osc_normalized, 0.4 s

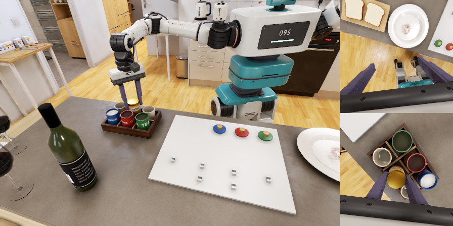R 185 -647 1003, 0 0 -100, 34 -94 0, 51. L 421 131 1235, 0 0 -100, 0 -100 0, 128. Base. Camera 866 -566 1445, -79 9 -60, 14 99 -5

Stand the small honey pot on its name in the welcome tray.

[0.002, 0.003, -0.152, -0.001, -0.006, 0.000, 0.40, 0.000, 0.000, 0.000, 0.000, 0.000, 0.000, -1.00, 0.000, 0.000, 0.000]
